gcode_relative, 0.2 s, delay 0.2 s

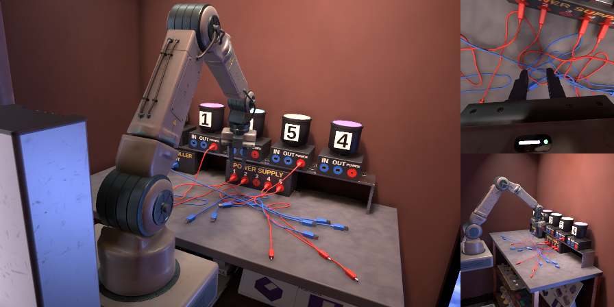R 595 14 130, 11 3 -99, 29 -96 0, 30. Base. Camera -385 -375 502, 88 37 -30, 41 -91 6

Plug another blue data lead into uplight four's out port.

G91 G1 X-4.5 Y-26.7 Z-12.6 A-0.4 B0.5 C0.5 S29.7
